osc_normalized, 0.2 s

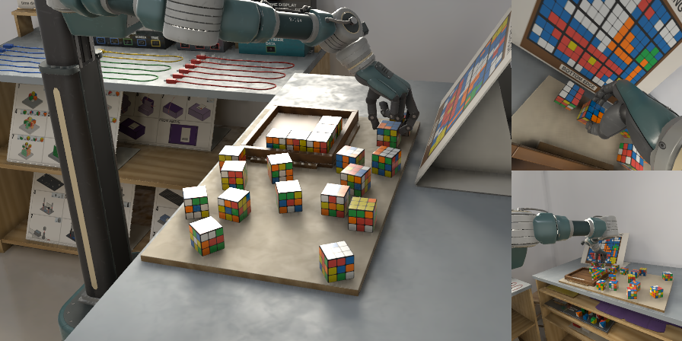R 678 -21 54, 0 0 -100, 100 -3 0, 40, tips 15 18 124, 24 73 126, 7 73 125, -10 40 66, -22 39 59. Base. Camera 942 -1360 657, -35 82 -46, 93 36 -6

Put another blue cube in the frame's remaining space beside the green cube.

[0.002, 0.000, 0.026, 0.000, 0.000, 0.000, 0.52, 0.006, 0.047, -0.010, -0.006, -0.026, -0.001, -0.006, -0.020, -0.007, 0.000, -0.001, -0.015, 0.005, -0.001, -0.012, 0.000, 0.000, 0.000]
